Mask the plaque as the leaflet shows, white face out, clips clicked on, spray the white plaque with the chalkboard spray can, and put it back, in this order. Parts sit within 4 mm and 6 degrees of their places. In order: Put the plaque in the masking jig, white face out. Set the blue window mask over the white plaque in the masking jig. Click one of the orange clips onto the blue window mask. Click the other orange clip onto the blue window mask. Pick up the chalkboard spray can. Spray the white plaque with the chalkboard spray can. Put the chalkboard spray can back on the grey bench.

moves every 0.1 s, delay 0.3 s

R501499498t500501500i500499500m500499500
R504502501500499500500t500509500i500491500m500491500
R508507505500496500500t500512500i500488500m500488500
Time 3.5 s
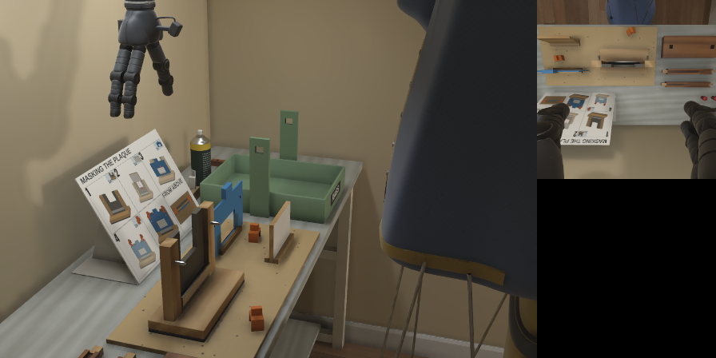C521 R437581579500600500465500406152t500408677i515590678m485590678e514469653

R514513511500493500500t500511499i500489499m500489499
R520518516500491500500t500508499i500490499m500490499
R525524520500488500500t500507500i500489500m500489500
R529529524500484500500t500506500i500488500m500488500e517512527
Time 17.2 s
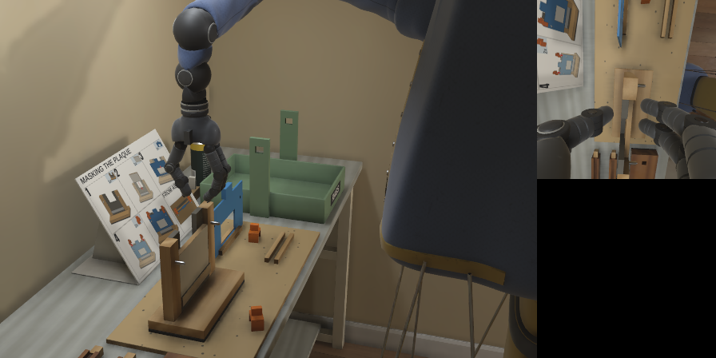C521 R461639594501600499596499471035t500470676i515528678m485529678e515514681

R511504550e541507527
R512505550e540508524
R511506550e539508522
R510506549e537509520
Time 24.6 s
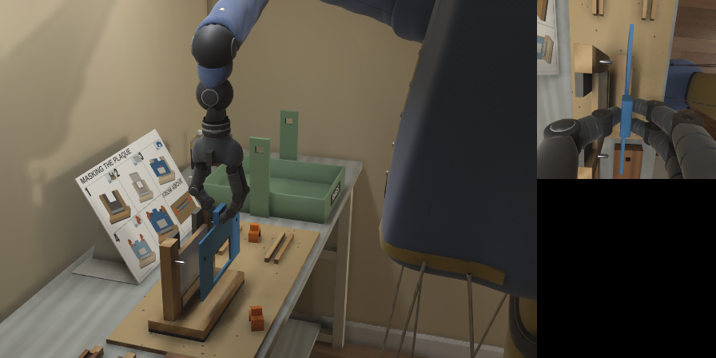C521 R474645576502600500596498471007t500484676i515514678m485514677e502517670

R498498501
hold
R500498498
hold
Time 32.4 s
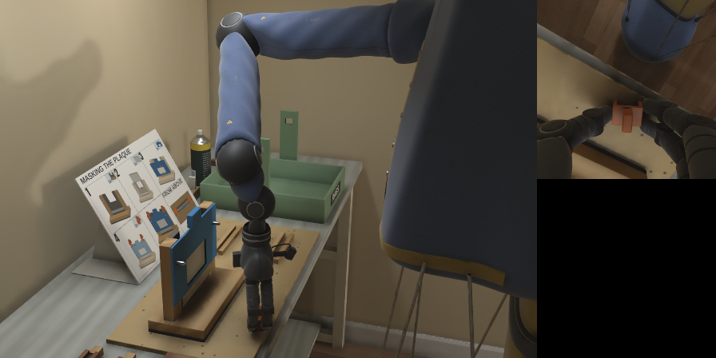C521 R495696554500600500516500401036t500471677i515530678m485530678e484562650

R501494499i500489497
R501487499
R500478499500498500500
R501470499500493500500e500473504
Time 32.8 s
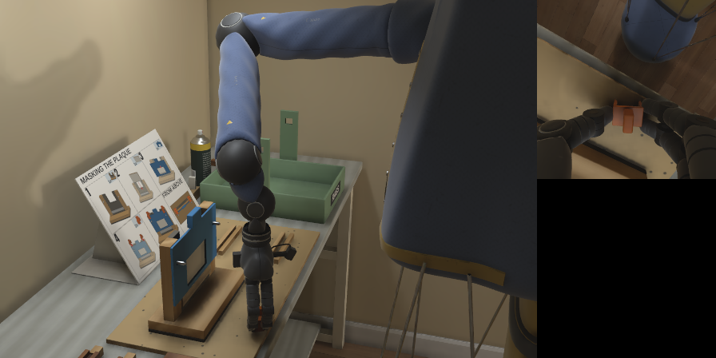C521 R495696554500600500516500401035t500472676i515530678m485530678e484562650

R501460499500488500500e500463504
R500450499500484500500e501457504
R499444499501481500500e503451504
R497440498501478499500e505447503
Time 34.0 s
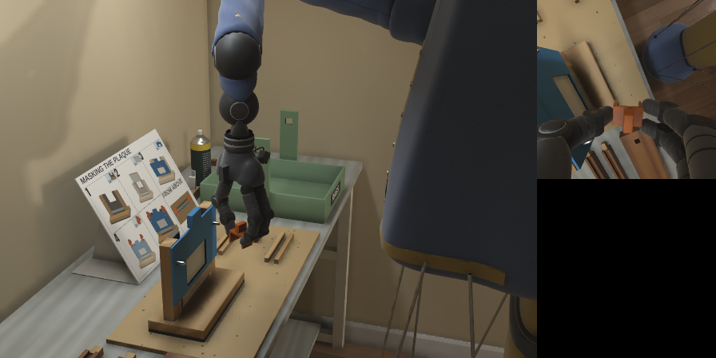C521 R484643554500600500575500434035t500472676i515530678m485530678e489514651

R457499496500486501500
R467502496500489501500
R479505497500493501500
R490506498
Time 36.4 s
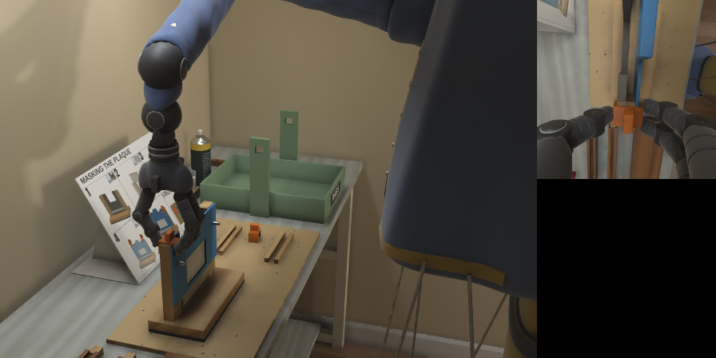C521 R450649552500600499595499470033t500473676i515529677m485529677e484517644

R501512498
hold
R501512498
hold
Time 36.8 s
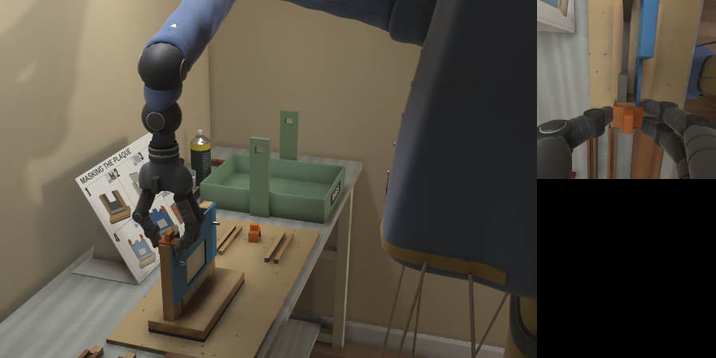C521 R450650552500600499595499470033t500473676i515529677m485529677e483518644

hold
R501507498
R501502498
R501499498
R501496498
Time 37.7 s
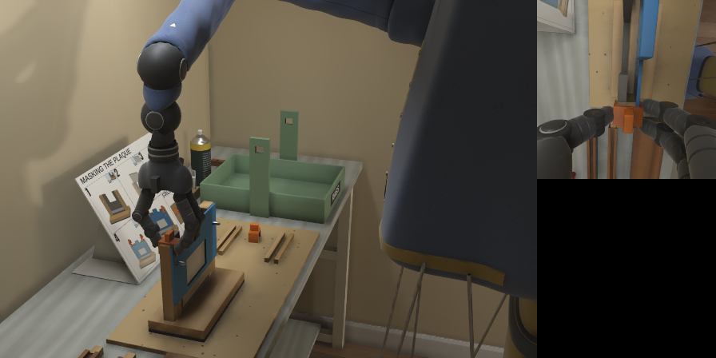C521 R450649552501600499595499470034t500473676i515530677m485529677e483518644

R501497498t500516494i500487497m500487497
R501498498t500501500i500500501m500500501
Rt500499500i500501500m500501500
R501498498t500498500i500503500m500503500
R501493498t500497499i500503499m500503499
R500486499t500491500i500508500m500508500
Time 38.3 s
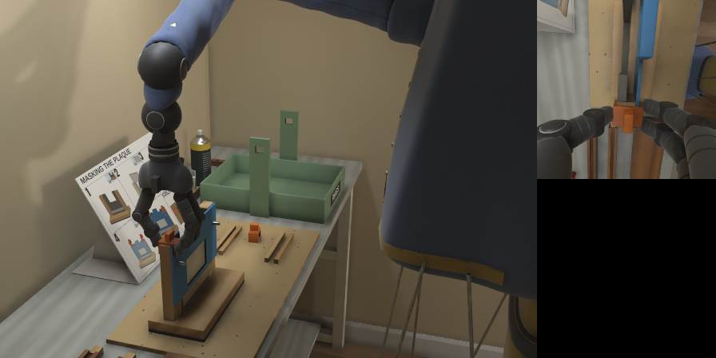C521 R450649552500600499595499470034t500473676i515530677m485530678e484518644

R500477499t500488500
R502471501t500492500e508481505
R505467510500504500500e514478512
R509467521500509500500
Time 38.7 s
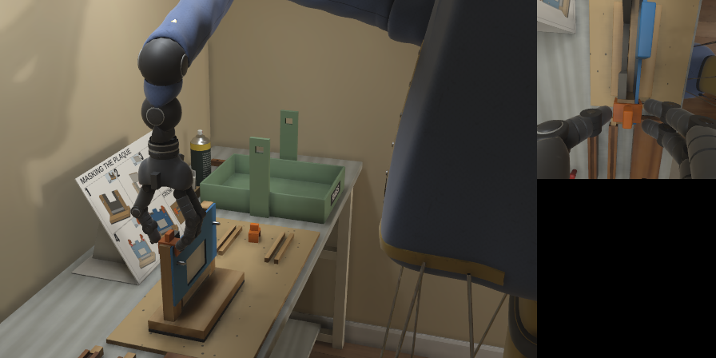C521 R450646552500600499595499470044t500467676i515534677m485534677e484516644

R515477535500512499500
R519489545500513499500
R520500549500514499500e533504544
R520505549501516500500e534505543
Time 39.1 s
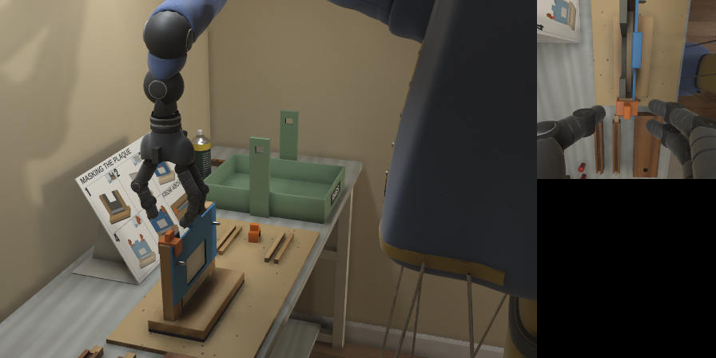C521 R451634556500600499593500464057t500459676i515539678m485539678e490507650

R521509548501516500500e534509540
R521510547501517500500e536513541
R520511548501517499500e537513539
R520511548501518499500e539511537
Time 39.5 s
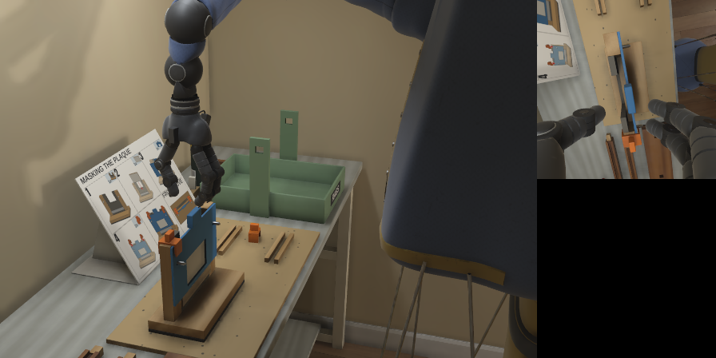C521 R459632577500600498584499446057t500459676i515539678m485539678e503507668

R520511548501518500500e542512537
R521511548501518500500e544515536
R520510548501518500500e545513533
R520511548500518500500e546512529
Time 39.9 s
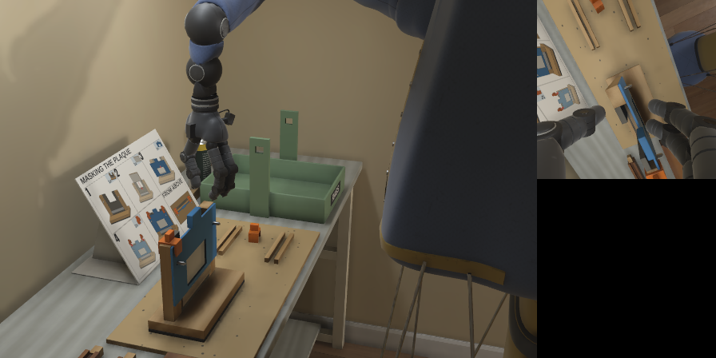C521 R467637598500600499568499427057t500459676i515539678m485539678e519511684

R520510548501518500500e547513528
R520511548501518499500e547516527
R520512547501518499500e546517524
R520513547501518500500e548516522
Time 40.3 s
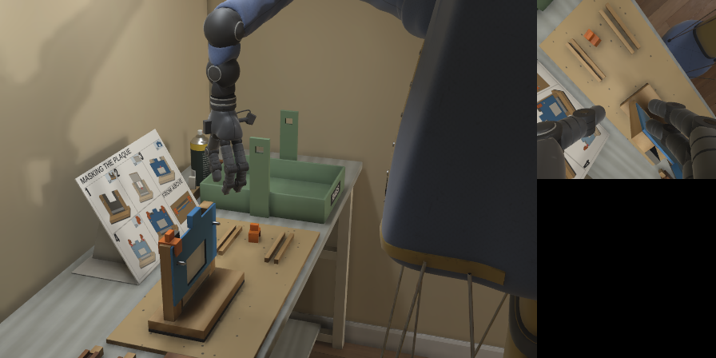C521 R474642616500600499549499413057t500459676i515539678m485539678e538516698

R519516546501517500500e547516520
R519519545501516500500e541517515
R516527540501515500500e535519513
R513534533501515500500e525522509
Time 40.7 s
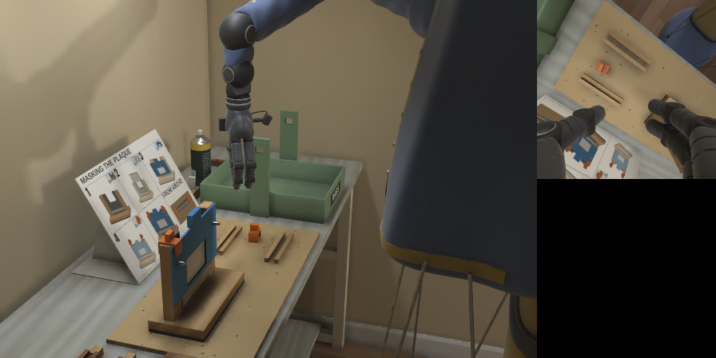C521 R484648640500600499522499402057t500459676i515539678m485539678e557523708

R508540518501513500500e511523506
R503541506501511500500e498523502
R501536498501508500500e492519500
R500528497500505500500e495517500
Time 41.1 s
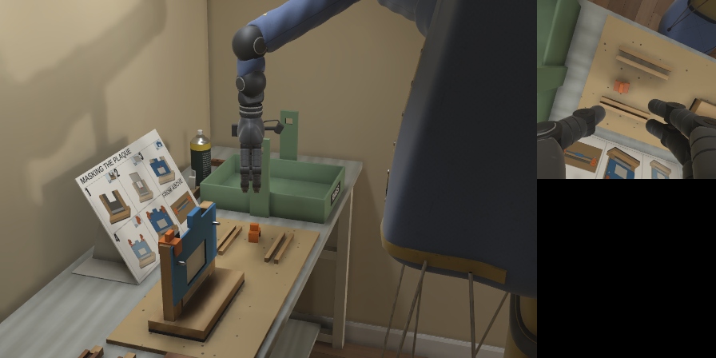C521 R490660657500600499499499400057t500459676i515539678m485539678e571530713

R500517498500503501500e498511500
R501510498e499506500
R501503498e500503500
hold
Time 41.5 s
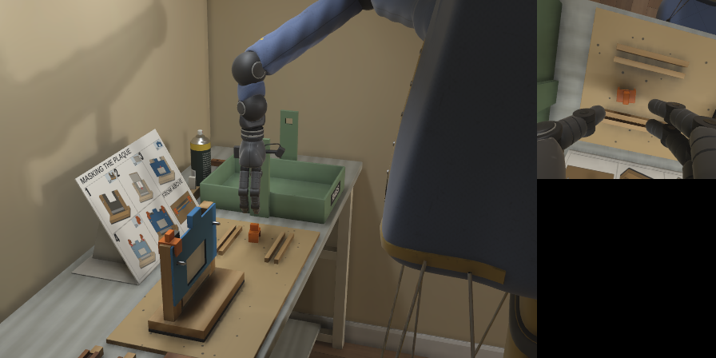C521 R491675659501600500487500401057t500459676i515539678m485539678e568538713

R500499499
hold
R501500499
R502506498t500504500i500497500m500497500
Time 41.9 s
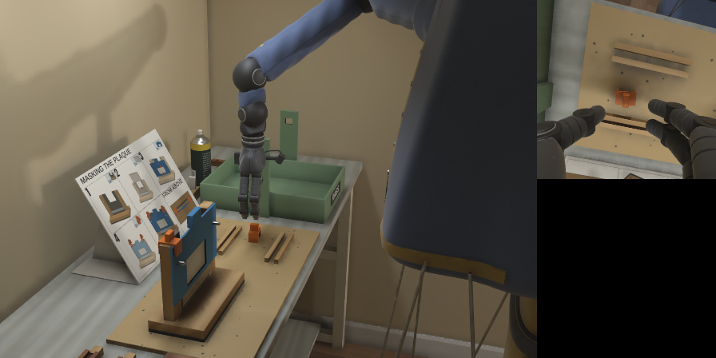C521 R491678659500600500486500401057t500459676i515539678m485539678e567539713

R502514498t500502500i500498500m500498500
R502522499t500506499i500496499m500495499e503526502
R503528499500499500500t500501500i500499500m500499500
R503528500t500499500
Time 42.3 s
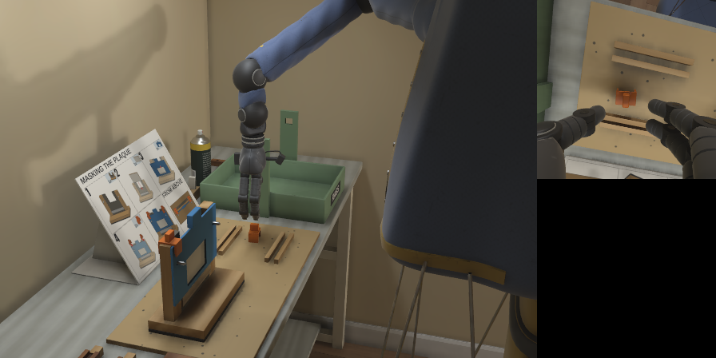C521 R491679659500600500486500401056t500460676i515539678m485539678e567540713

R501523499i500501501m500502501
R501516498
R500509498
R501503499
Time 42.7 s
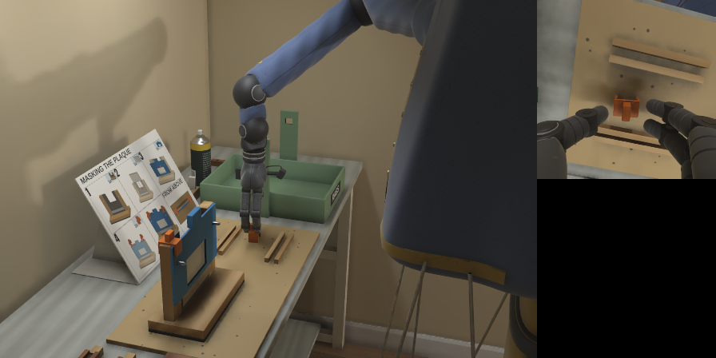C521 R492691659500600500486500401051t500463676i515536678m485536678e567549713

R501500499
hold
hold
Rt500504501i500495500m500495500
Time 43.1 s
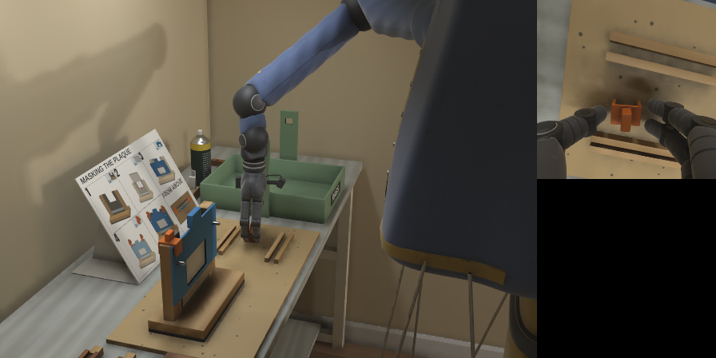C521 R492696659500600500486500401053t500461676i515537678m485537678e566552713

hold
Rt500505500i500495500m500495500
Rt500506500i500495500m500495500
Rt500506500i500495500m500495500
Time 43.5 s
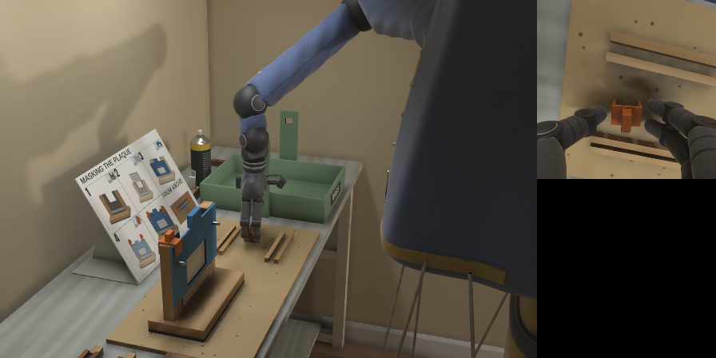C521 R492696659500600500486500401052t500462676i515536678m485536678e566552713

Rt500505500i500495500m500495500
Rt500501500i500499500m500495500
Rt500504499i500497499m500497499
Rt500510497i500494498m500494498
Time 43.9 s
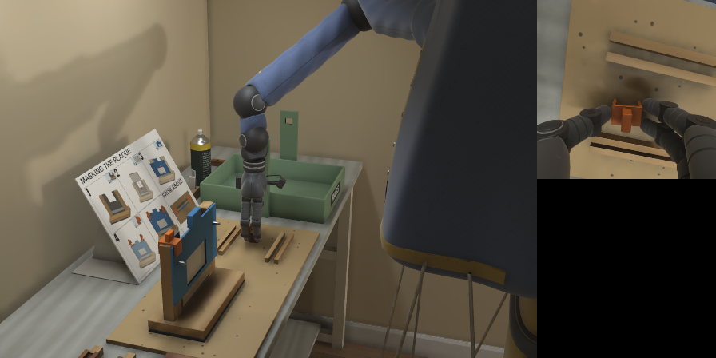C521 R492696659500600500486500401039t500469677i515530678m485530678e566552713

Rt500515495i500490497m500491497
Rt500515495i500490497m500490497
R501497499i500489497m500489497
R501494499
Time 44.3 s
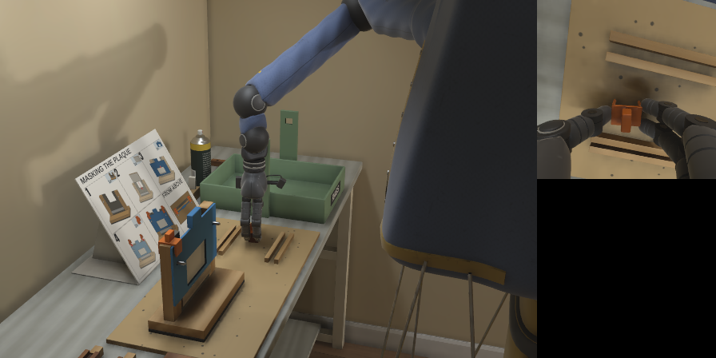C521 R492696659500600500486500401036t500470677i515529678m485528678e566552713

R501488499
R500479498501497500500
R500470498501493500500e505485502
R499460497500488500500e508479502
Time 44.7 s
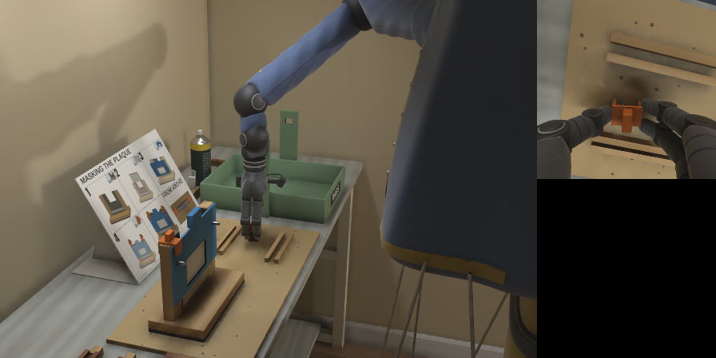C521 R492695659500600500486500401035t500471676i515529678m485528678e566552713

R499452495500483500500e507476501
R497445490500479499500e505474501
R494444483500476499500e497473498
R490446475500474499500e488473495
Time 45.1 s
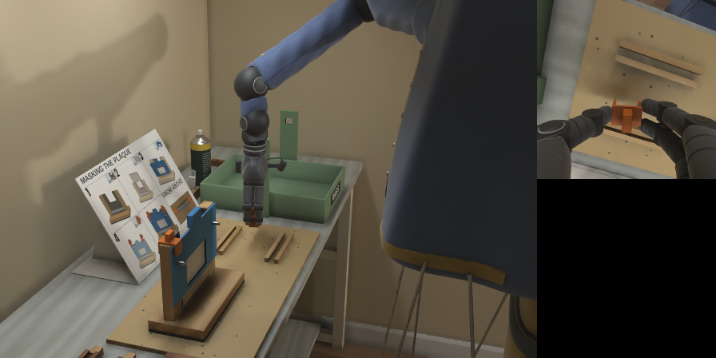C521 R492681659499600500499500400035t500471676i515529678m485528678e569545714

R485450468501472499500e479474493
R482456461501471499500e468475488
R480463454500471499500e459477483
R477471450500471499500e455480481
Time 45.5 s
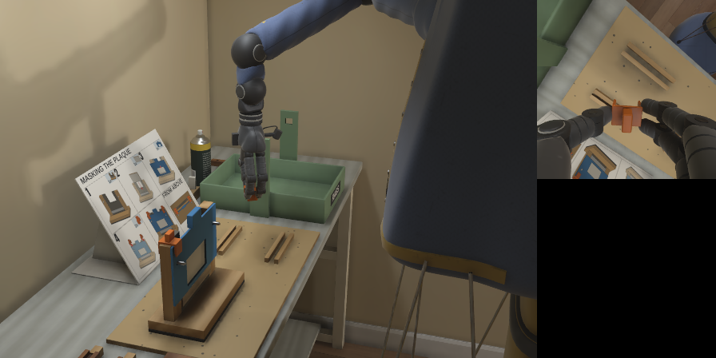C521 R489659651499600500534500406035t500471676i515529678m485528678e568534713

R476477448500471499500e452483478
R476482446500472500500e451487475
R476484445500474500500e451487472
R478487448499477500500e455488471
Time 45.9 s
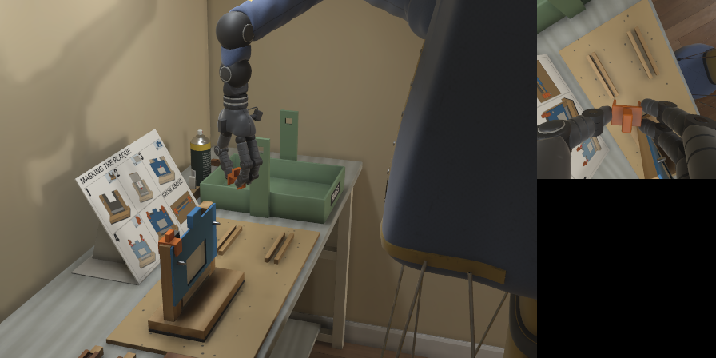C521 R480645632500600500569500428035t500471676i515529678m485528678e551523706

R479489453499480500500
R483491461500484500500
R487495469500489500500
R491500479499493500500
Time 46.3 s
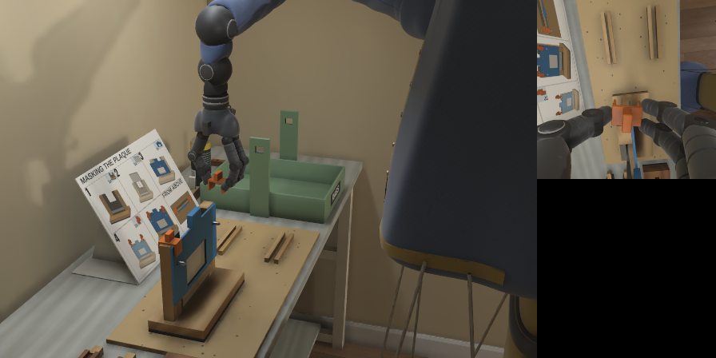C521 R470639611500600500590500457035t500471676i515529678m485528678e530517693

R496504490
R500505497
R501502499500500501500
hold
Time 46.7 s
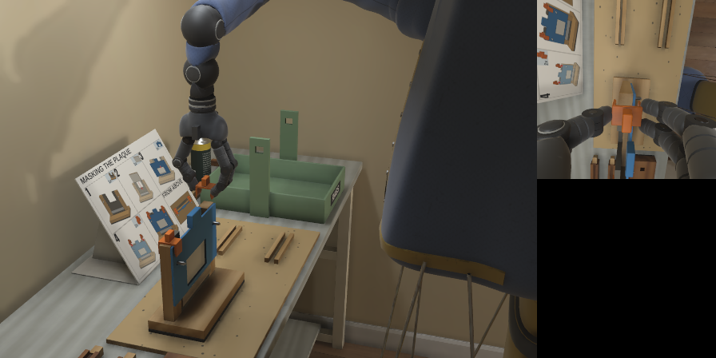C521 R464638599501600500596499472035t500471676i515529678m485528678e518515684

hold
R501502498499501499500t500517495i500486496m500486496
R502506499498501498500t500527490i500478493m500478493
R502507500t500531487i500475491m500475491
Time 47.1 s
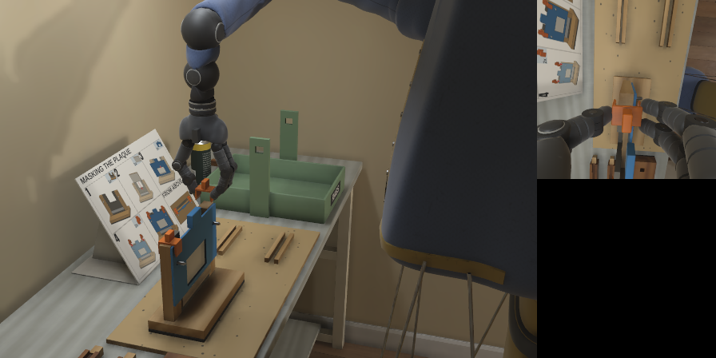C521 R464640599500600500596500472035t500471676i515529678m485528678e518516684

R501506500t500531487
R501507498i500475491m500475491
R501508498e499504500
R501509498
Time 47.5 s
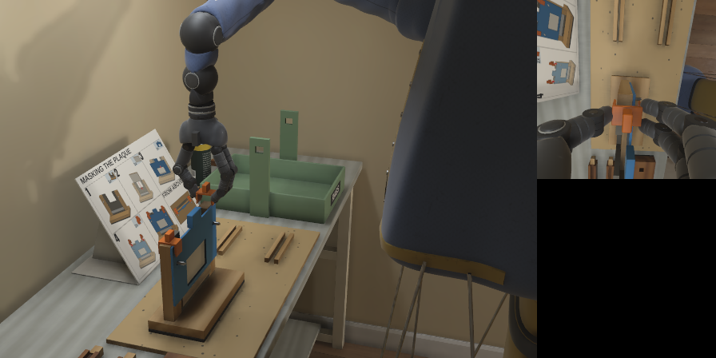C521 R465642600502600498596498471034t500472676i515528678m485528678e518518685

R500508498
R501509499
R501508499
R501507499
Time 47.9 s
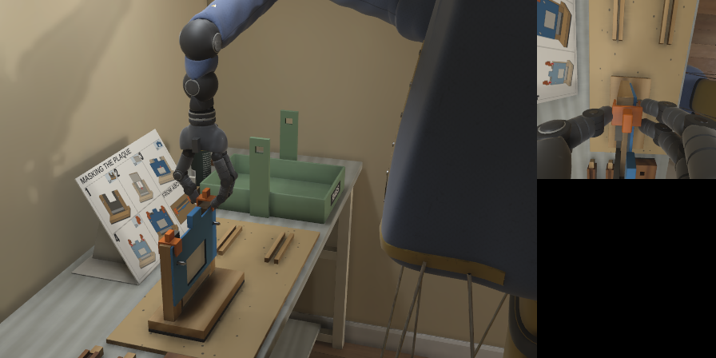C521 R465646599502600498596498471034t500472676i515528678m485528678e517520685

R501506498
R501507498
R501509498
R501510498
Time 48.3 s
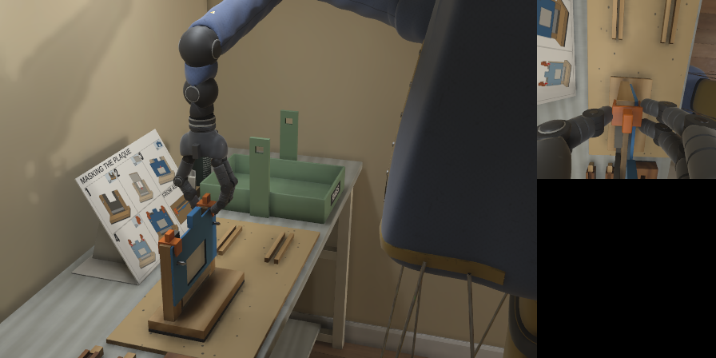C521 R465649600502600498596498471033t500472676i515528678m485528678e516522685

R501511498
R501511498
R501512498
hold
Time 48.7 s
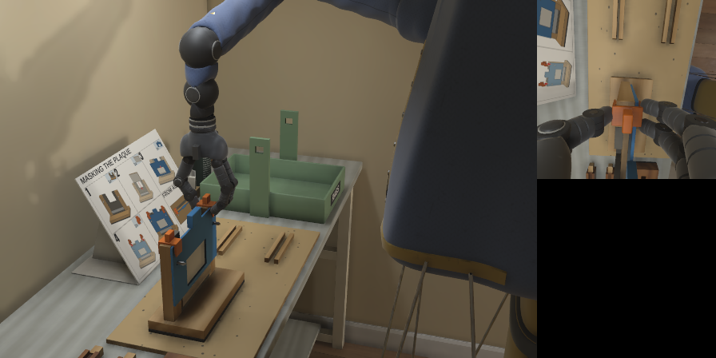C521 R465650600502600498596498471033t500472676i515528677m485528678e516523685

hold
R502507498
R502502498
R502499498
R502496498
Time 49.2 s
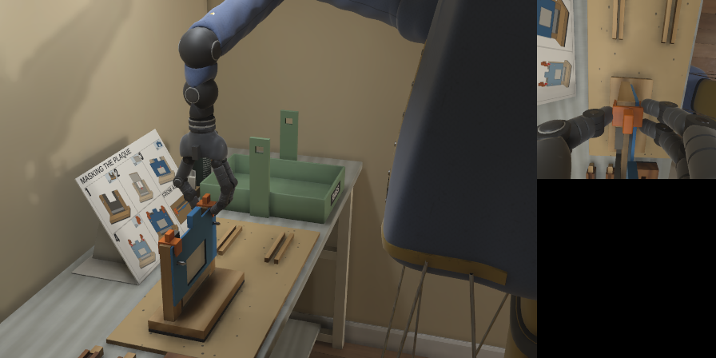C521 R465650600502600498596498471033t500473675i515529677m485528677e516523685

hold
R502496497
hold
hold
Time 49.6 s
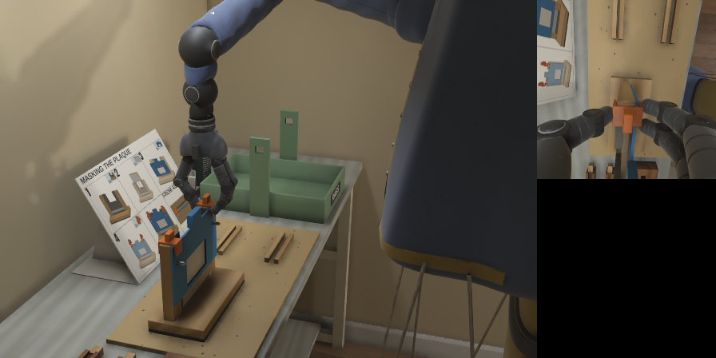C521 R465650600502600498596498471033t500472676i515529677m485528678e516523685

R501497498t500524491i500481494m500481494
R501498498t500508498i500494499m500494499
Rt500499500i500501500m500501500
R501497498t500498500i500502500m500502500
R501492498t500498500i500503500m500503500
